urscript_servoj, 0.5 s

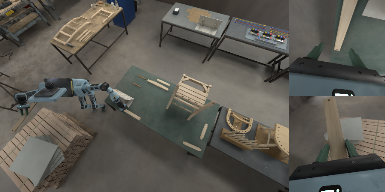R joints 100 78 -23 140 75 -92 -127, 437 -346 1167, 85 1 -53, 1 -100 -1, 51. L joints 45 104 -68 77 110 -26 31, 284 807 761, 22 30 -93, -83 56 -2, 82. Torso joints 367. Base. Camera 766 1169 2402, -40 -5 -91, 0 100 -5
servoj([1.7516, 1.3698, -0.3960, 2.4377, 1.3171, -1.6024, -2.2166]) # right
rq_move(136) # right
servoj([0.7898, 1.8193, -1.1804, 1.3428, 1.9161, -0.4498, 0.5333]) # left
rq_move(65) # left
set_torso([0.367])
set_base([0.000, 0.000, 0.0000])

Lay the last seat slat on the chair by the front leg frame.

servoj([1.7514, 1.3708, -0.3957, 2.4390, 1.3162, -1.6015, -2.2156]) # right
rq_move(159) # right
servoj([0.7332, 1.6101, -1.2178, 1.1547, 1.8417, -0.3519, 0.5917]) # left
set_base([0.000, 0.000, -0.0002])
